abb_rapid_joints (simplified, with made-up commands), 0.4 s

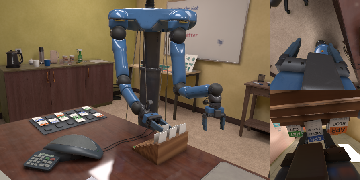R joints -35 20 60 81 -20 89, 586 234 129, 55 81 -21, -83 54 -11, 53. L joints 42 6 104 0 -104 -20, 384 490 87, 8 7 -99, 38 -93 -4, 94. Torso joints 678. Base. Camera 1621 357 598, -93 -26 -25, -28 96 3
T_ROB_R: MoveAbsJ [-35.1,20.4,60.0,81.2,-20.4,88.7], v10, fine, tool0;
T_ROB_R: g_MoveTo 53.2;
T_ROB_L: MoveAbsJ [42.0,6.1,104.0,-0.1,-104.1,-19.9], v10, fine, tool0;
T_ROB_L: g_MoveTo 94.0;
Set_torso [678.2];
Set_base [0.0,0.0,0.0];

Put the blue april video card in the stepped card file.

T_ROB_R: MoveAbsJ [-34.5,22.0,54.3,91.7,-21.5,81.1], v150, fine, tool0;
T_ROB_R: g_MoveTo 48.3;
Set_base [0.0,-0.1,0.0];
